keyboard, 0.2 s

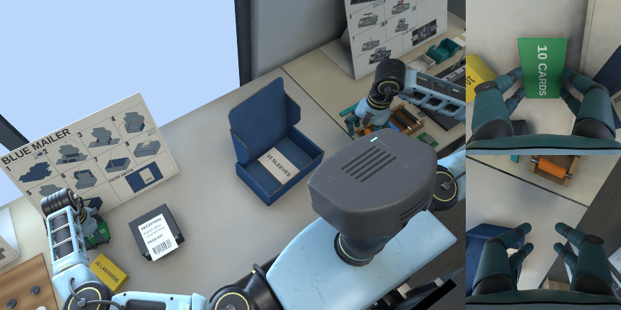R 330 810 562, -1 100 0, 78 1 -62, 34, tips 19 -25 131, 19 25 131, -19 25 131, -19 -25 131. L -478 957 324, 0 100 0, -42 0 91, 54, tips 18 34 131, 19 -37 131, -19 -36 131, -19 34 131. Base. Camera 1752, -5 85 52, 100 6 0

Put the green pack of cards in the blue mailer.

L> a1 r29 w1 x15
